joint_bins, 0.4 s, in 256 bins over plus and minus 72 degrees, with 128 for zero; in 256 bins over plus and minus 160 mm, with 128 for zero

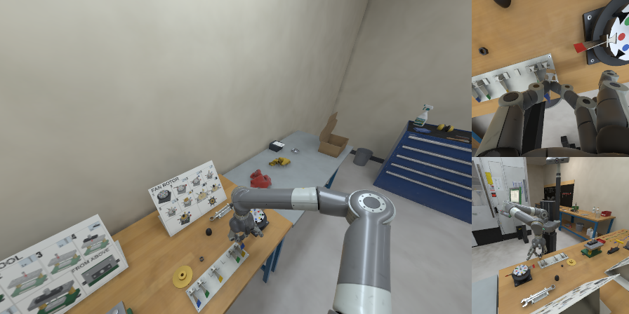R joints 28 71 82 117 129 -88 -16, 472 241 119, 0 1 -100, 61 -79 -1, 0, tips 0 -11 175, 30 103 173, 0 9 177, -30 101 174. Torso joints 847. Base. Camera 28 174 878, 82 17 -54, 20 -98 0

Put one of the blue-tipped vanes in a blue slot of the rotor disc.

136 126 125 112 135 127 132 0 128 128 128 128 128 128 128 128 128 128 128 128 128 128 128 128
